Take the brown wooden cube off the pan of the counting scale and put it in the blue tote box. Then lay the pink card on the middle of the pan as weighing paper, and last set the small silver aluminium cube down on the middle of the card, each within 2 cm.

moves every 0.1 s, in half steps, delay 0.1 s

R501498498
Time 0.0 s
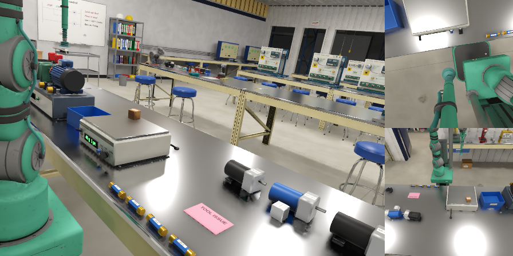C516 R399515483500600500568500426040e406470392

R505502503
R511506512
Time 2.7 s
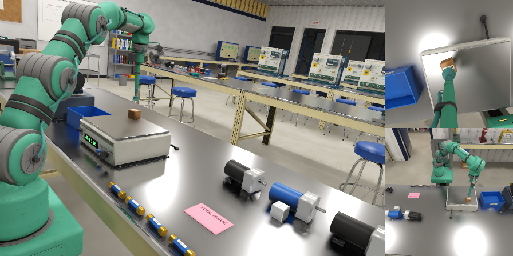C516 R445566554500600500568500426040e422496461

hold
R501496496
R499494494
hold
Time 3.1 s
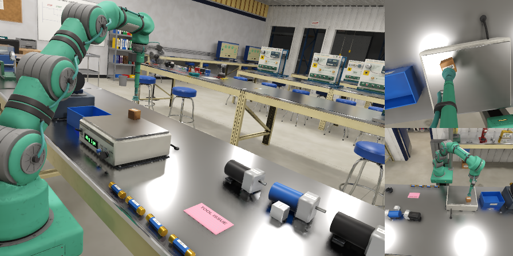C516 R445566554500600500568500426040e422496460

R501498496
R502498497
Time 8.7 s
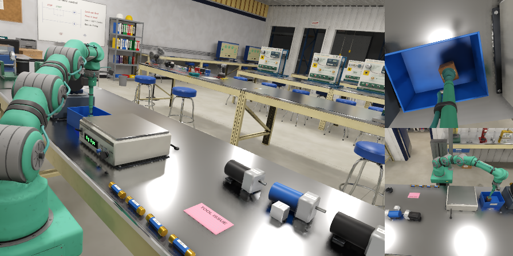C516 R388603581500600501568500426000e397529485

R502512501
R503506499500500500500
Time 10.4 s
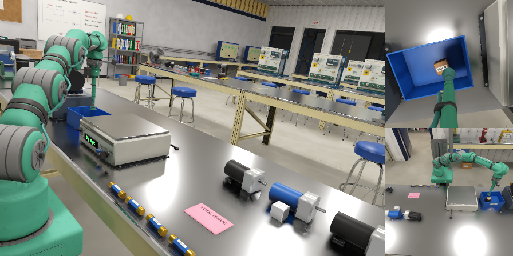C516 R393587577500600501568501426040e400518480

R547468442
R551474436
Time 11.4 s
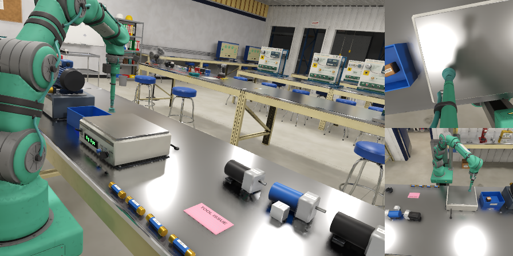C516 R425579538499600501568501426040e413485444

R570500415
R570500415
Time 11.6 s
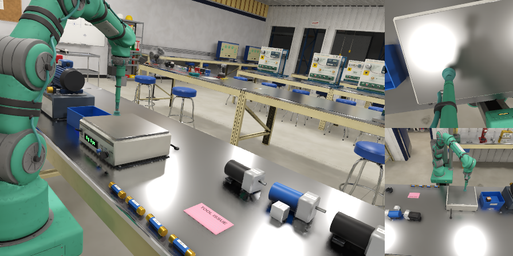C516 R433579529499600501568501426040e414482436

R570500415
R569500417
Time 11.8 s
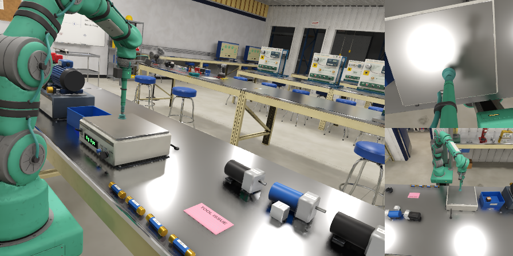C516 R441580520499600501568501426040e416479429

R569500417
R570500415
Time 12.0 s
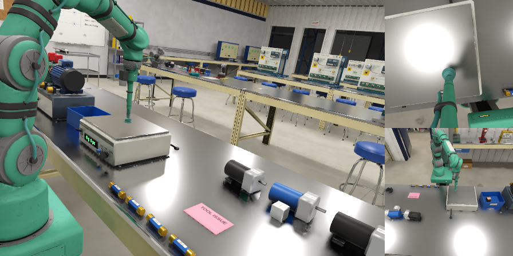C516 R448580511499600501568501426040e416477423

R570500415e503484461
R569500417
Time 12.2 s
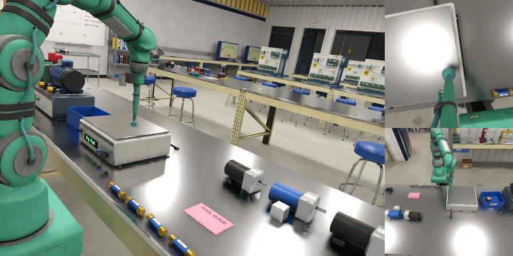C516 R456580502499600501568502426040e417476418

R569502417
R570502415
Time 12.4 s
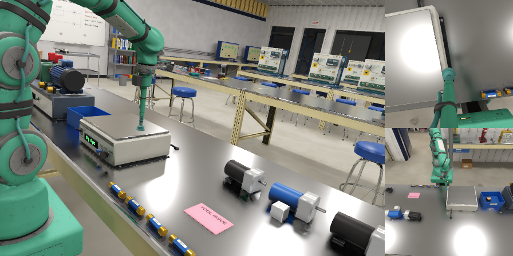C516 R463580493499600501568502426040e417474413

R570500415
R569500417
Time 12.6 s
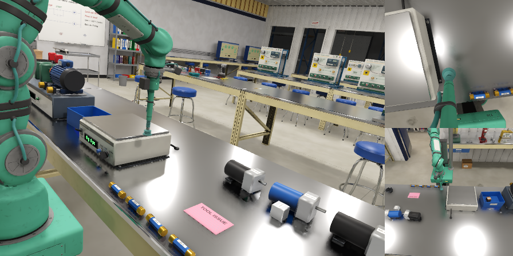C516 R471581484499600501568502426040e417474410

R569502417
R571502418
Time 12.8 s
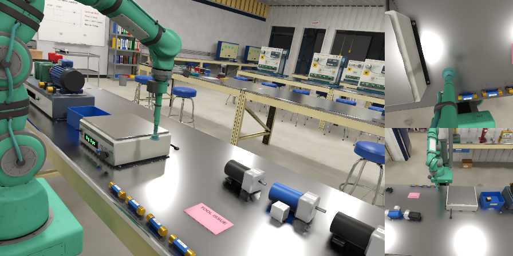C516 R479581474499600501568502426040e417473407

R571500418
R569500417497500498500
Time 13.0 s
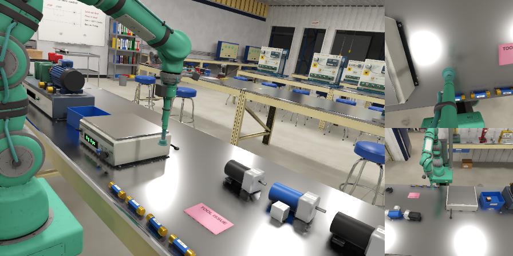C516 R486581465499600501568502426040e418473406

R569500417
R569504417
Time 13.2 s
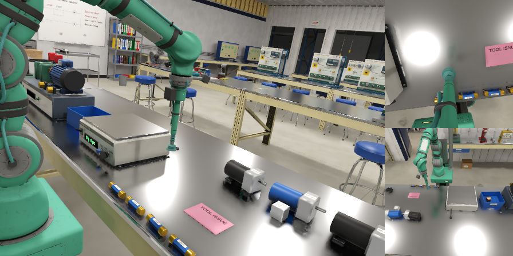C516 R494581456499600501568501426040e420473405

R569506417
R569512417
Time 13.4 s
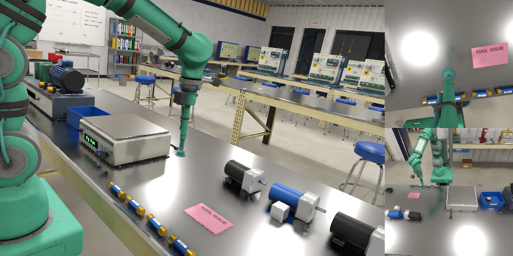C516 R502582447499600501568501426040e422474404

R568520418
R565534423
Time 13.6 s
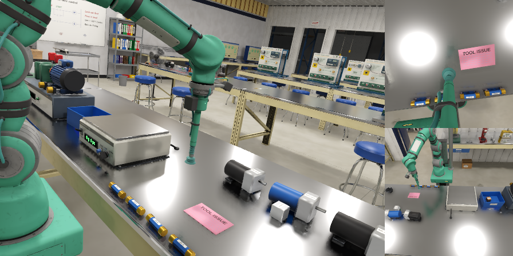C516 R509583438499600501568501426040e426474403

R559546429
R546560444
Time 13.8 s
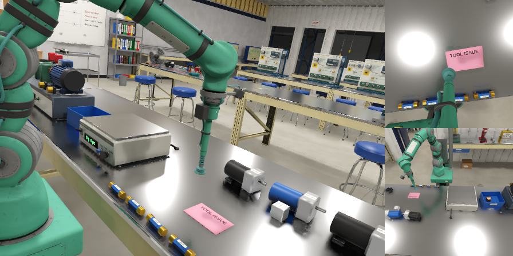C516 R516587430499600501568501426040e431476403

R529566464
R514556483
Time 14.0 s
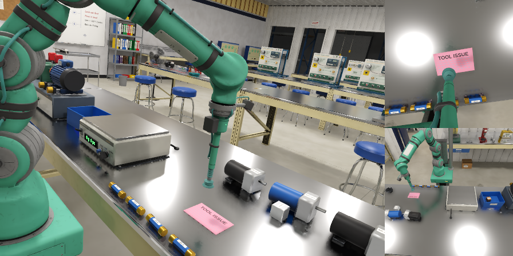C516 R522593423499600501568501426040e437478403

R505538493
R501520498
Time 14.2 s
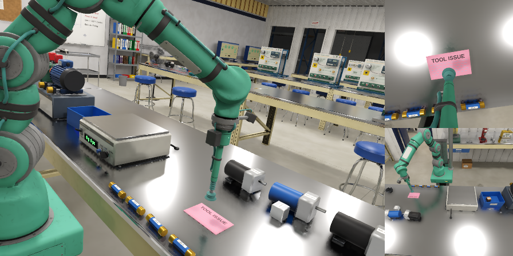C516 R524600421499600500568501426040e441479403

hold
hold
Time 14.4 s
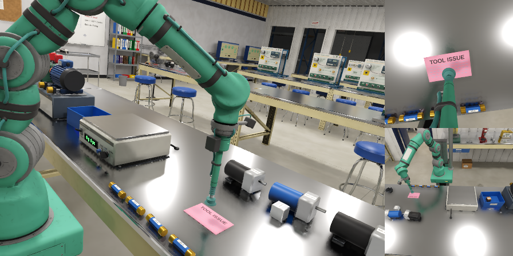C516 R524602421499600500568500426040e442480403

hold
hold
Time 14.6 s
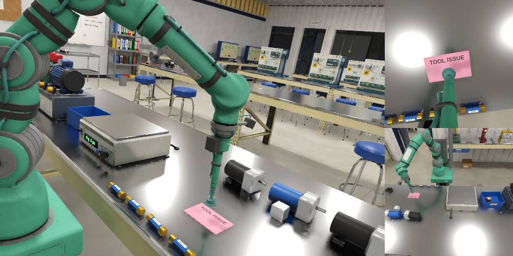C516 R524602421500600500568500426040e442480403

hold
R497496501
R496496499
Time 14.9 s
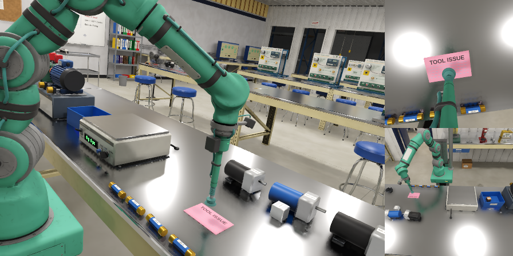C516 R524602421500600500568500426040e441480403

hold
hold
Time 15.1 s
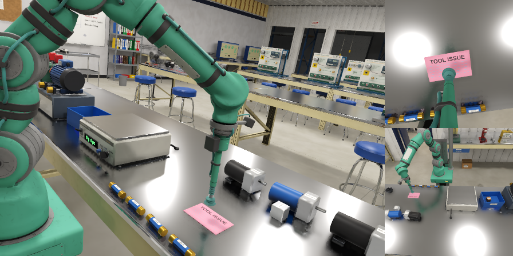C516 R523602421500600500568500426040e441480403

hold
R500508500
R500520500
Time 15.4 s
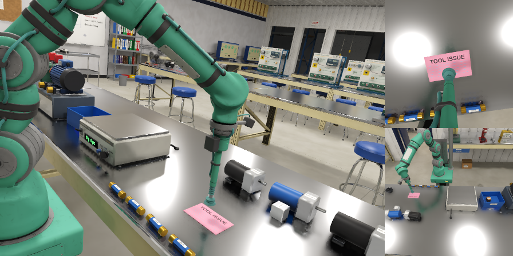C516 R524602421500600500568500426040e441480403

R501536503
R501546503500500500460
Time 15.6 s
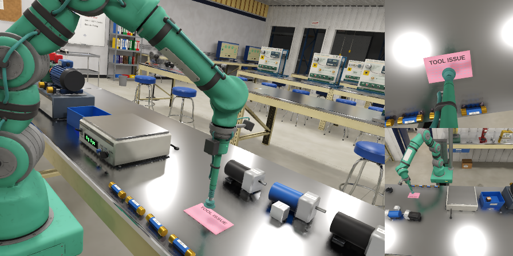C516 R524605421500600500568500426040e442480403

R502544501
R500532500
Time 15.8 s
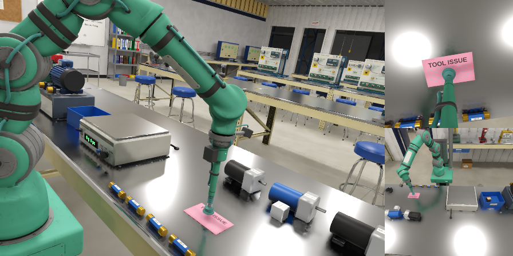C516 R524611421500600500568500426040e444482404

R500520500
R498514499
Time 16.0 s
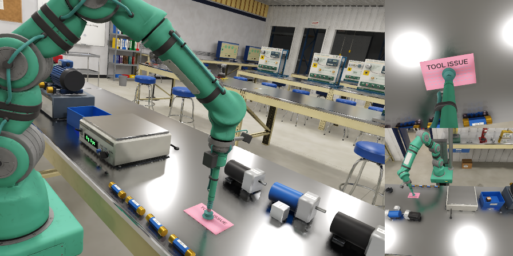C516 R524614421500600500568500426000e446483404

R500508500
hold
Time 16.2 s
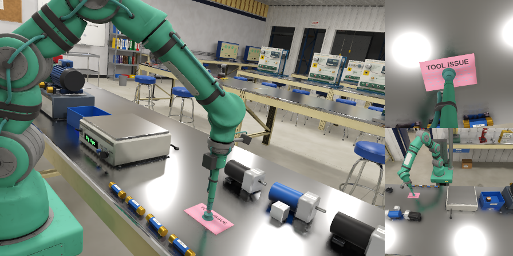C516 R524614421500600500568500426000e447483404

hold
R498496499
R498484499
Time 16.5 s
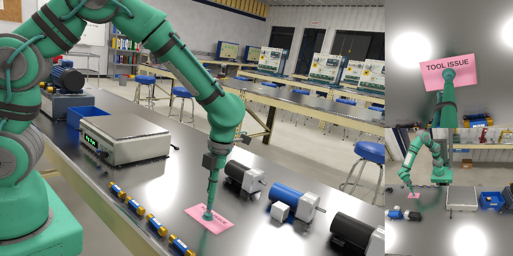C516 R524615421500600500568500426000e447483404

R498458503
R494436508
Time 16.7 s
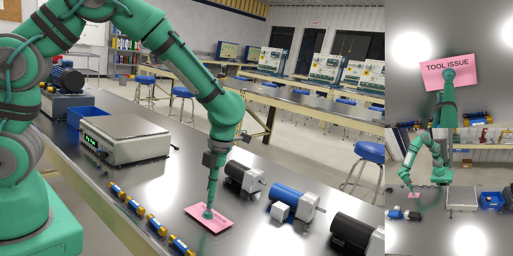C516 R524612421500600500568500426000e446483404

R483418522
R472412537
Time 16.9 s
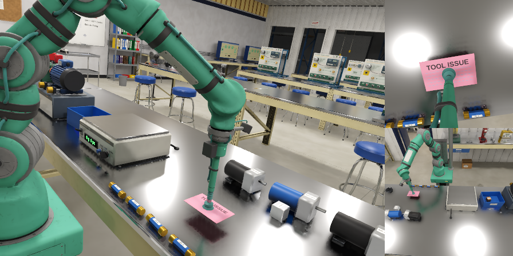C516 R523605423500600500568500426000e442481404

R457418555
R449432567
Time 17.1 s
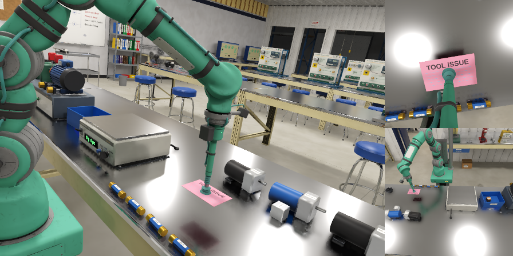C516 R519595427501600500568499426000e436478404

R442450577
R438464584
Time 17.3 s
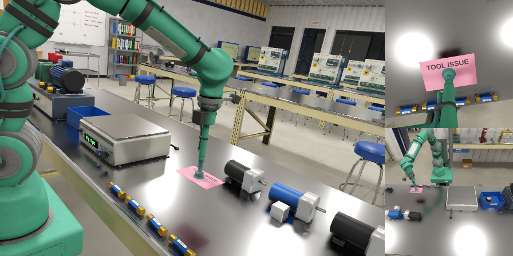C516 R513588435501600499568499426000e430476404

R434478586
R433484587
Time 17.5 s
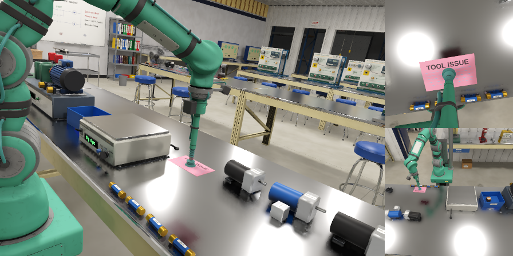C516 R506585445501600499568499426000e426475405

R433488587
R433492587
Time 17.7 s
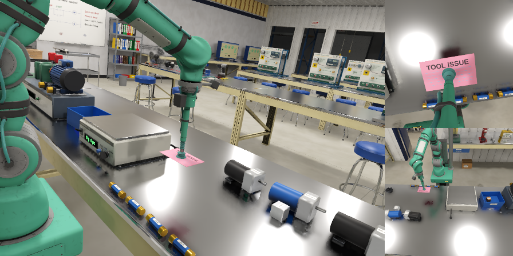C516 R499584454501600499568499426000e423474406

R434492586
R434492586
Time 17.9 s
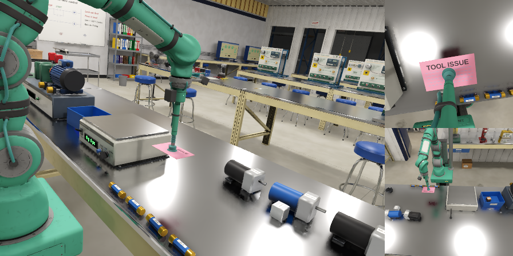C516 R491583464501600499568499426000e421474407

R433490587
R433490587
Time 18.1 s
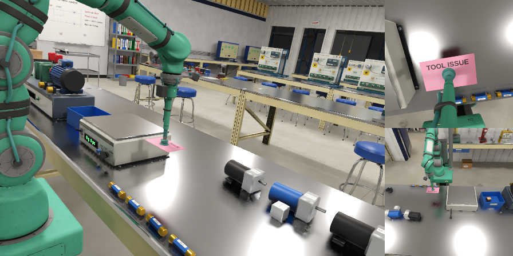C516 R484582473501600499568499426000e420474409

R433492587
R435492588
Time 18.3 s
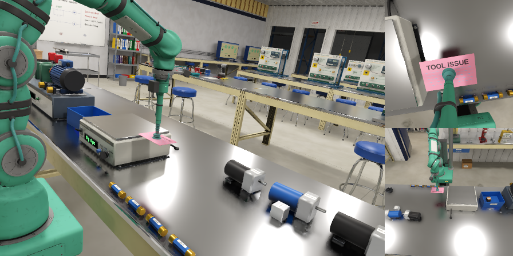C516 R476581483501600499568499426000e419474411

R435492588
R434492586
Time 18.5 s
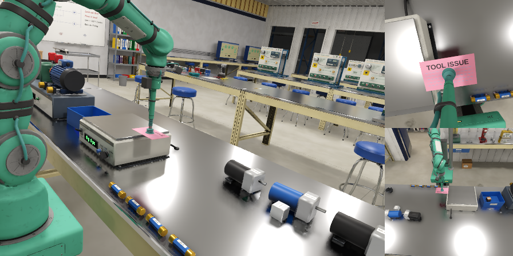C516 R469580493501600499568499426000e419475415

R434490586
R433490587
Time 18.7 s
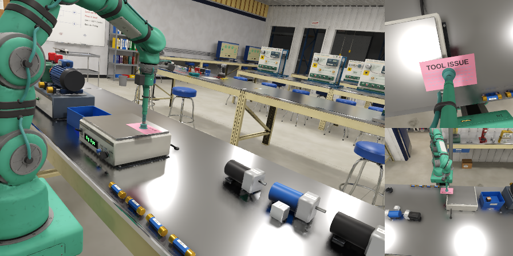C516 R462580502501600499568499426000e419476420

R433494587
R435496584
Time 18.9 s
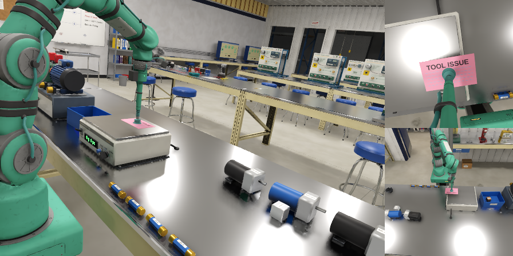C516 R454579512500600499568499426000e419477425

R441496579
R449498567
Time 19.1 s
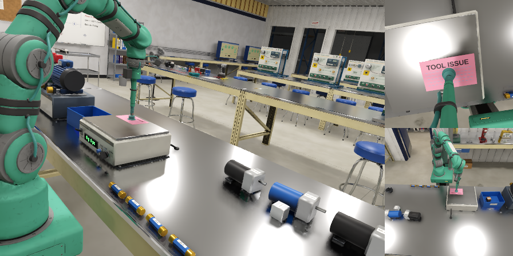C516 R447578521500600499568499426000e418479431

R465506544
R483510522
